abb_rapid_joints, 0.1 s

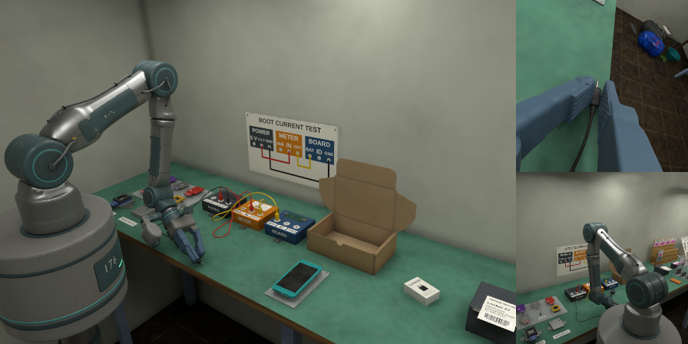R joints -57 64 130 -90 55 6, 360 133 887, 60 -57 -56, -59 -79 18, 10. Torso joints 334. Base. Camera 710 -890 1606, -13 91 -39, 99 11 -6
MoveAbsJ [-56.7,64.4,130.1,-89.7,54.5,5.5], vmax, fine, tool0;
g_MoveTo 10.4;
Set_torso [334.1];
Set_base [0.0,0.0,0.0];

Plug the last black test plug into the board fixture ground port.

MoveAbsJ [-57.7,60.9,131.4,-87.1,54.4,2.8], vmax, fine, tool0;
g_MoveTo 0.0;
